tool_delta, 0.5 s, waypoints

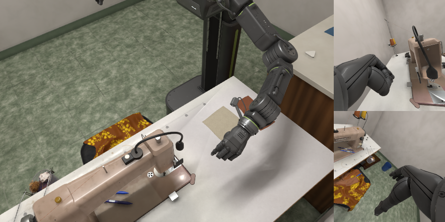R -219 449 871, 0 100 0, -82 0 -57, 81, tips 13 -10 103, 18 89 104, 3 90 105, -11 90 102, -24 88 86. L 91 727 407, -60 79 -12, 40 42 81, 0, tips 18 -37 67, 14 -40 105, 5 -37 62, -9 -34 56, -19 -32 50. Camera 1661, -6 78 62, 100 8 0

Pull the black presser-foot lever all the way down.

done
